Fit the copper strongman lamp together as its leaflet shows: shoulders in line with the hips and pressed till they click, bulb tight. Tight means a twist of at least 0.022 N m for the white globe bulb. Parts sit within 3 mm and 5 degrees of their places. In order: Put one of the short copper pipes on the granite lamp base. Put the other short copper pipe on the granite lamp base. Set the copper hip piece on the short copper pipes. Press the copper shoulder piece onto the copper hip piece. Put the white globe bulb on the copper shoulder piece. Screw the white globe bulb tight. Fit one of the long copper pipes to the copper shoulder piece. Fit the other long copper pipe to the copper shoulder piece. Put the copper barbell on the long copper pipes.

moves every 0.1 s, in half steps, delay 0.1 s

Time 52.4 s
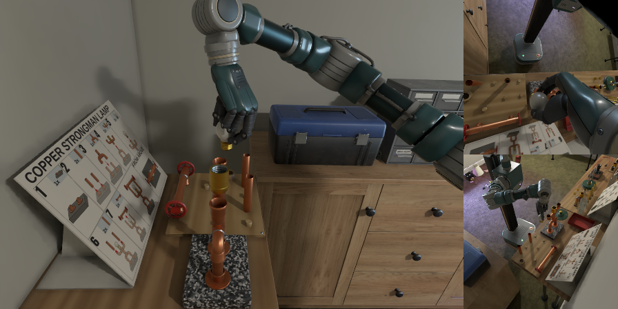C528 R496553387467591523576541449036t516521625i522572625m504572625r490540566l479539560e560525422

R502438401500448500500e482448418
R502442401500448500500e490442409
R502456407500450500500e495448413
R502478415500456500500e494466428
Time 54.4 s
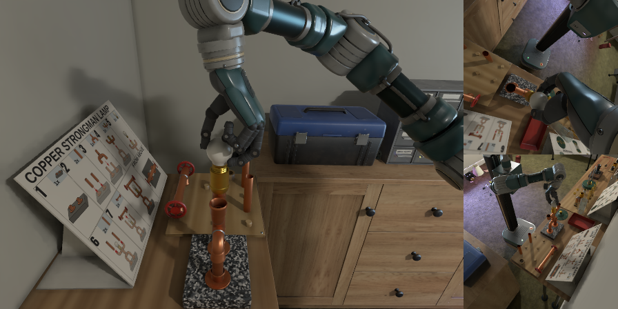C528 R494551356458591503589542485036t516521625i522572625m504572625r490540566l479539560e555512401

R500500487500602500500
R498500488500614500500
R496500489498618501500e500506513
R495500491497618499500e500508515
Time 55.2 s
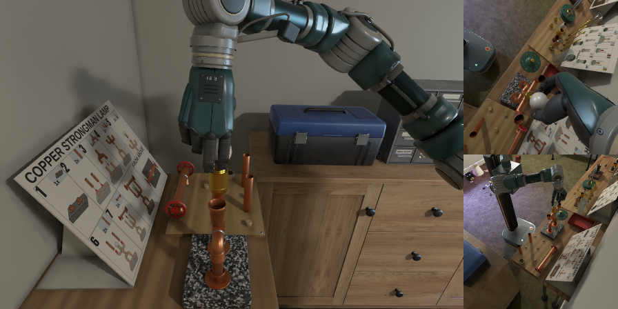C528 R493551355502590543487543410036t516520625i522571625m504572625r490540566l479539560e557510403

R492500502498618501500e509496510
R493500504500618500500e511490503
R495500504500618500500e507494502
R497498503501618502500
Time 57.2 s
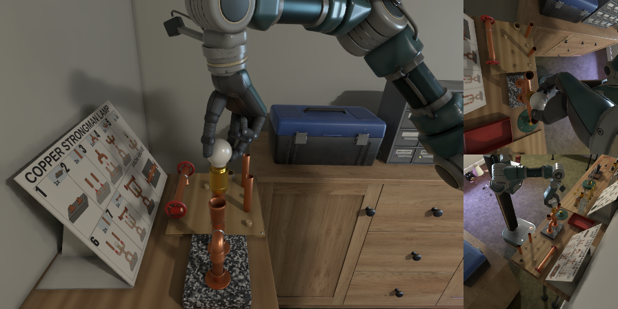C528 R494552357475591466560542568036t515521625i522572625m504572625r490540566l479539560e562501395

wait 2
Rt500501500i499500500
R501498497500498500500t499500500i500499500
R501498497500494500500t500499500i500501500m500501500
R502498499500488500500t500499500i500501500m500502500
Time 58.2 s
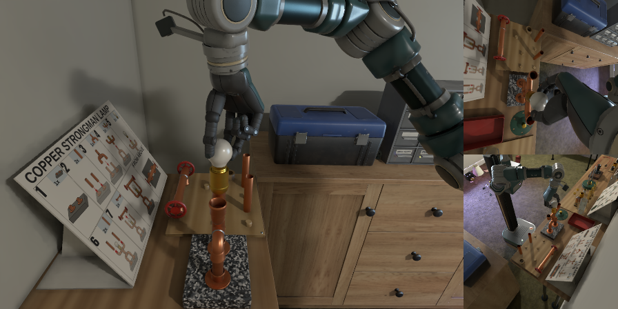C528 R494552357485591460540542581043t515517625i522575626m504575626r490540566l479539560e562502397

R493498498501380502500i501504500m502504500
R494498496501378502500i501501500e493518525
R494500494502378499500
R497500490503378501500e494520521
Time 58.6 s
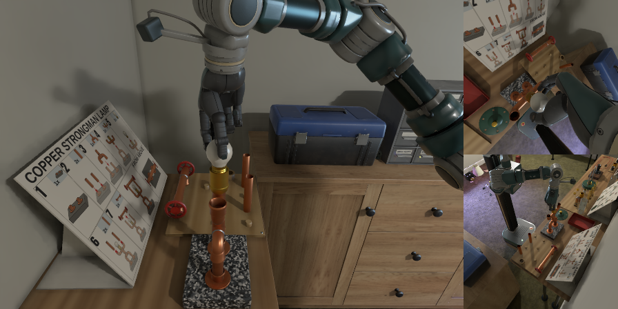C528 R493552357519590462467542584052t515513625i523580626m506581626r490540566l479539560e561505401

R497500490501378502500e492522521
R499498490501376502500e490524522
R501498489500376500500e485528519
R503500489500378500500e484530516
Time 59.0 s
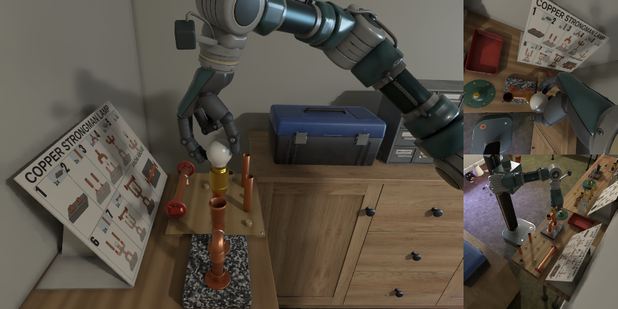C528 R493551356541591490414542530053t515513625i523580626m506581626r490540566l479539560e560509405

R505500490501378502500e483530514
R507498489501378502500e482530510
R510498491501378502500e480530504
R510498493500378500500e481528500
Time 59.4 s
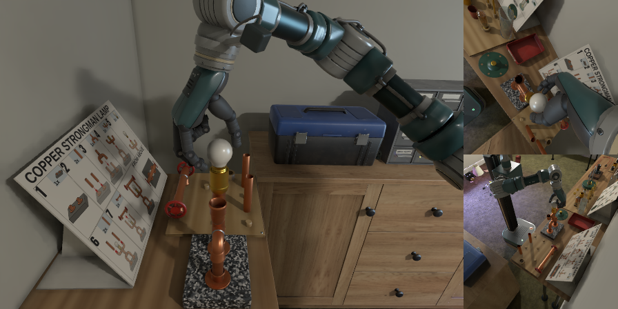C528 R493551356534591525421542455053t515513625i523580626m506581626r490540566l479539560e557515408

R511500494500378500500e480528498
R511498494500378500500e479526494
R511500496500376500500e480524492
R512500498502376499500e482522489
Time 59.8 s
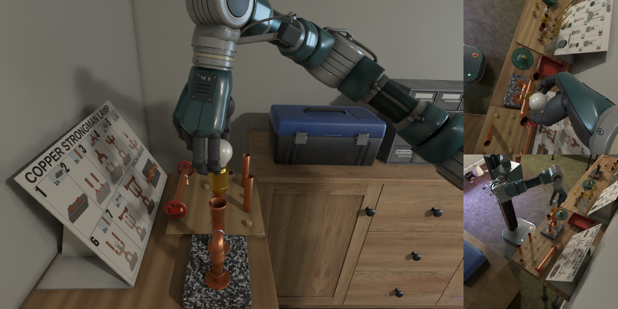C528 R494551355504591542482542411053t515513625i523580626m506581626r490540566l479539560e553520408

R513500502503378501500e484520488
R511498503500378500500e483518487
R509498503500378500500e485516486
R508498504502378499500e496496487
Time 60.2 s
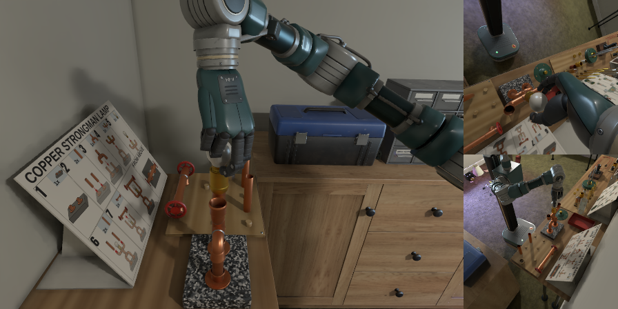C528 R494551356470591530556542428053t515513625i523580626m506581626r490540566l479539560e550524406

R506500506503378501500e508472487
R504498507502382499500e517460486
R504498505500400500500e513468489
R501498504500426500500
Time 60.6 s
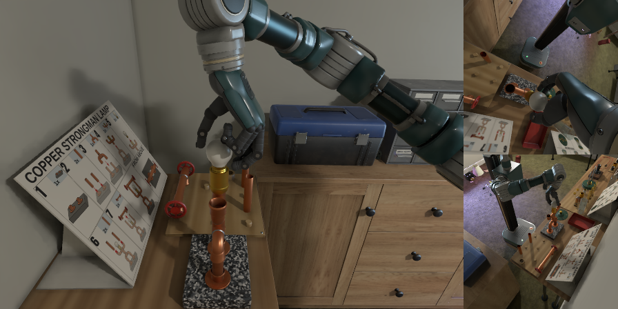C528 R494551356457590499590542493053t515513625i523580626m506581626r490540566l479539560e551520404

R501500502500460500500
R502500499
hold
hold
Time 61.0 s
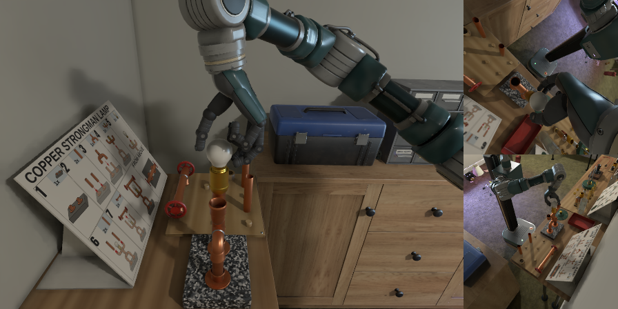C528 R494551356459591488589542516053t515513625i523580626m506581626r490540566l479539560e552518404

hold
Rt500503500i500497500m500497500
Rt500508500i500492500m500491500
Rt500512500i500488500m500488500
Rt500504499i500498499m500498499l500500499
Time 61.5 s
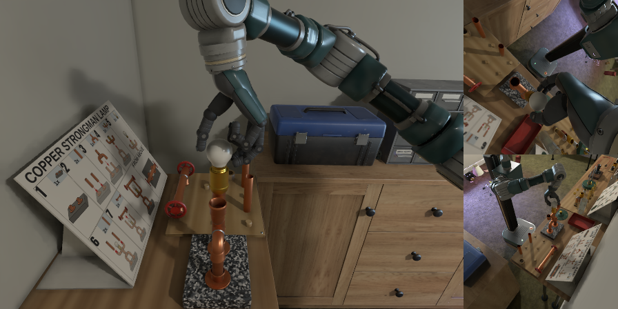C528 R494551356459590488589542515047t515516625i524577626m506577626r490540566l479539560e552518404

Rt500508498i500497499m500497499r500501498l500500498
Rt501514497i499494499m500496498r500500497l501500497
R501498497500502500500t501515497i499491499m500493498r500500497
R503498497500520500500t501514497i499490498m500493498r500500497l501501497
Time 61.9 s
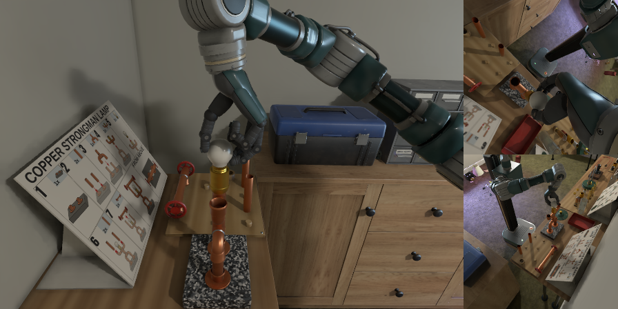C528 R494551356459590488589542515036t515522624i524574625m506572625r490540565l479539558e552518403

R504498494500546500500t501515497i499490498m500492498r500500497e503494497
R504498492500578500500t502515497r500500497l500500498
R503498491500600500500r500500497l500500498e508488499
R501500489500612500500e509488501
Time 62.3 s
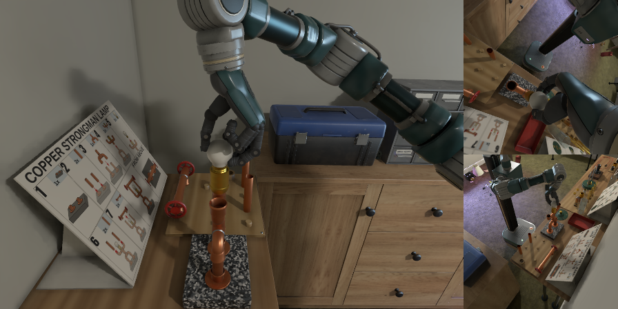C528 R494551356458591501590542489035t515522624i524573625m506571625r490540561l479540555e552517403

R499498490500614500500r500501497l500501498e511486503
R497498490498614501500e510488505
R496498493498614501500e515484508
R496498493498614501500r499501499l500501498e517482507
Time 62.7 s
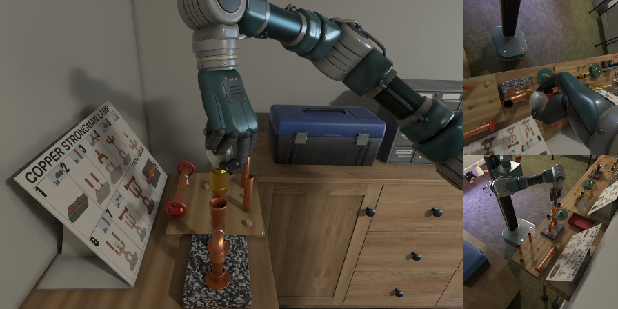C528 R494552356471591531555542428035t515522624i524573625m506571625r490541558l479541553e554514403

R496498495500614500500e518480503
R494500496501614502500
R495500497501614502500r500501499e511492507
R496498499498614501500
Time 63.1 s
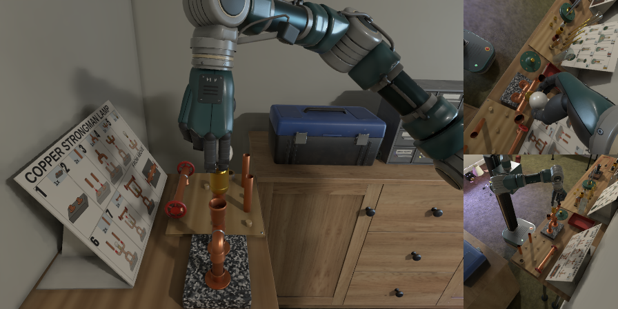C528 R493552356502590543487542410035t515522624i524573625m506571625r490542557l478542551e558510404

R494498502498616501500e507496508
R497500503500616500500
R497500503500614500500e507494502
R499498504500614500500e503500501
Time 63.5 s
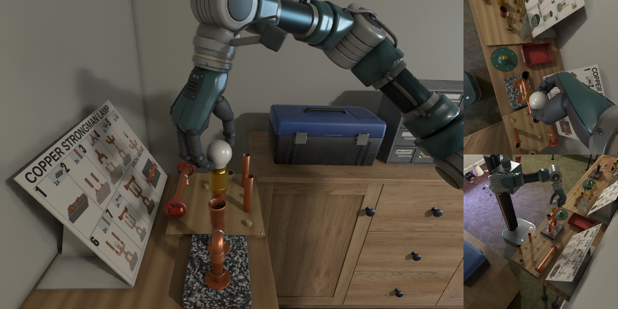C528 R493552356535591525421542455035t515522624i524573625m506571625r490542556l478542551e560508405

R499498504498614501500
R502500506500616500500e501498497
R504498505500616500500
R506500504500614500500
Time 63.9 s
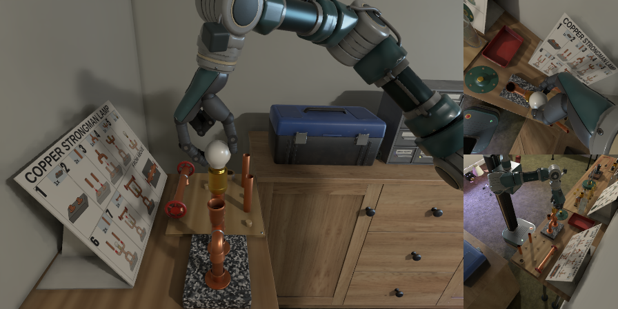C528 R493552356542591496411542516035t515522624i524573625m506571625r490542556l478542551e561507405

R508498506500614500500
R510498505500614500500
R509498503500614500500
R509498501500614500500
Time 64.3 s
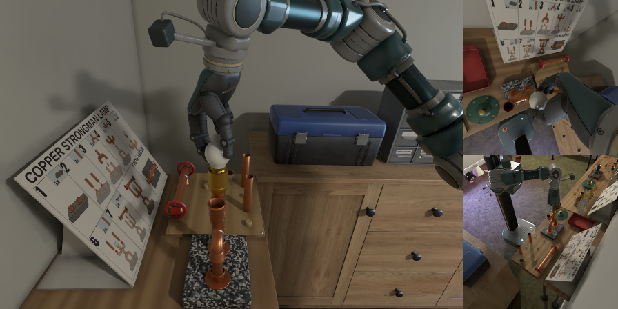C528 R493552357526591467450542575035t515522624i524573625m506571625r490542556l478542551e562505402

R510498499499616498500
R512498498499616498500
R511498496499610498500
R510498497500592500500e500492479
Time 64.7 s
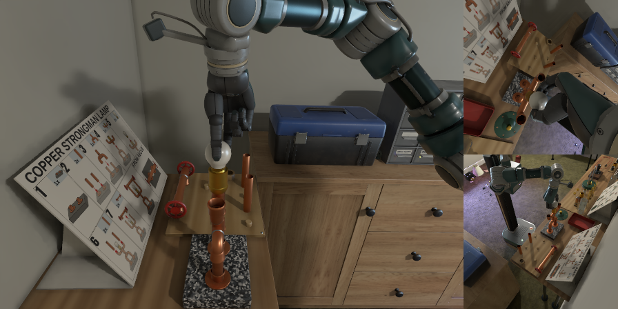C528 R494552356495590458520542588035t515522624i524573625m506571625r490542556l478542551e562503398

R507498496500568500500e501492483
R505498496500538500500e501496489
hold
hold
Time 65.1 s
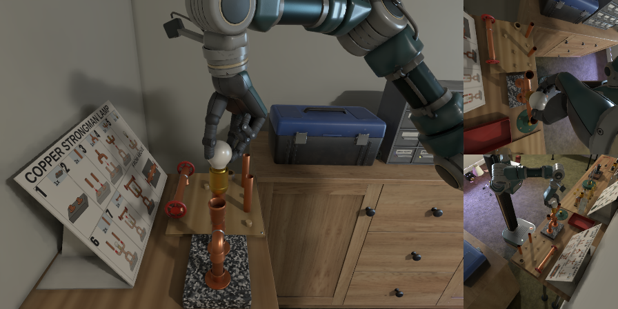C528 R494552356475591466560542568035t515522624i524573625m506571625r490542556l478542551e562501395

hold
Rt501508499i500495499m500496499
R502498499500496500500t499500500i500499500m500499500
R502498499500494500500t500499500i500501500m500501500
R502498499500490500500t500499500i500502500m500502500
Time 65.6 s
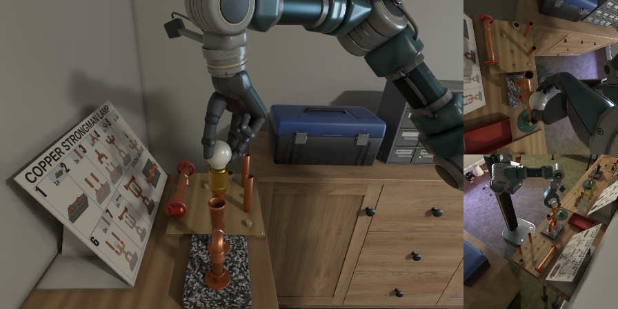C528 R494552356476591466560542568037t515520625i524573625m506571625r490542556l478542551e562501395

R502498499501472502500t500499500i500503500m500503500
R500498500501448502500t500498500i500503500m500503500
R496500501500416500500t500493500i500506500m500507500r500500503l500499503
R494500500500394500500r500499504e493514519
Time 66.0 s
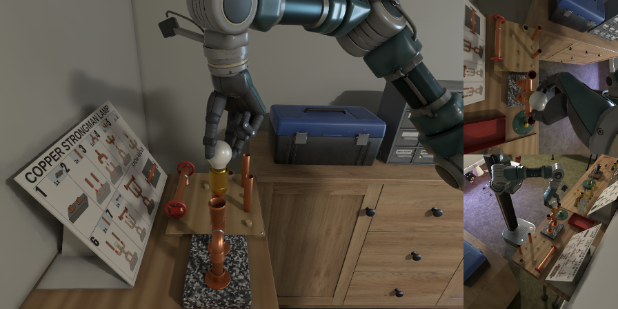C528 R494552357482591462546542578041t515519625i524576625m506575625r490542556l478542551e562502397

R493500498500382500500r500497504l501498506
R494498494501378502500m500502500r500499505l500499503e497514522
R494500494503376501500r500499505e493520523
R496498493503376501500r500500504l500500502e493522523
